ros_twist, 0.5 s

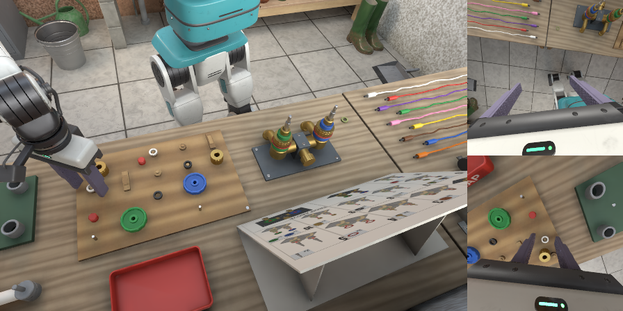R 382 -533 880, 0 0 -100, -78 -63 0, 52. L 341 228 1179, 0 0 -100, 0 -100 0, 128. Base. Camera 771 -459 1429, -43 36 -83, 57 82 6

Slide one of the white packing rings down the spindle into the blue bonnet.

right_twist: {linear: {x: 0.001, y: 0.004, z: 0.008}, angular: {x: 0.00, y: 0.00, z: 0.00}}
right_gripper: {position: 0.000}
left_twist: {linear: {x: 0.000, y: 0.000, z: 0.000}, angular: {x: 0.00, y: 0.00, z: 0.00}}
left_gripper: {position: 0.128}
cmd_vel: {linear: {x: 0.000, y: 0.000}, angular: {z: 0.000}}
